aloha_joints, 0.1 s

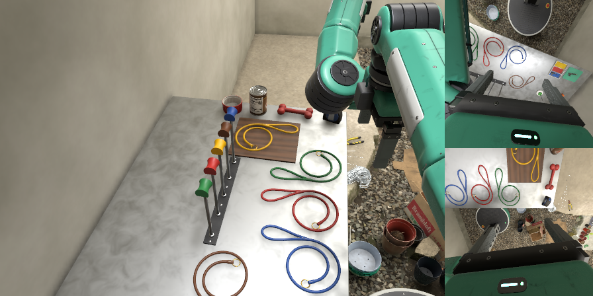R joints 99 -9 63 113 70 112 70, 371 -535 461, 0 0 -100, 0 -100 0, 110. L joints 120 10 -83 99 -59 96 -87, 419 -68 501, 0 0 -100, 0 100 0, 110. Torso joints 750. Camera 633 416 942, 9 -72 -69, -100 -6 -7
[2.096, 0.175, -1.454, 1.729, -1.026, 1.679, -1.527, 1.00, 1.719, -0.154, 1.105, 1.965, 1.229, 1.954, 1.229, 1.00, 0.750]

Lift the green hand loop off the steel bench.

[2.096, 0.174, -1.453, 1.728, -1.025, 1.680, -1.526, 1.00, 1.719, -0.153, 1.105, 1.965, 1.228, 1.954, 1.228, 1.00, 0.750]
